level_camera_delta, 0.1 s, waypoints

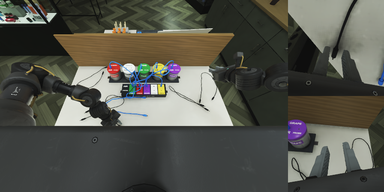R 419 438 403, 0 60 80, 95 -25 19, 28. L -176 682 124, 29 93 -21, 59 0 81, 24. Base. Head 0 63. Camera 707, 0 89 46, 100 0 0

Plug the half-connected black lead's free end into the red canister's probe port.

R500500500 L503509499501500501500 B500500500 E497497
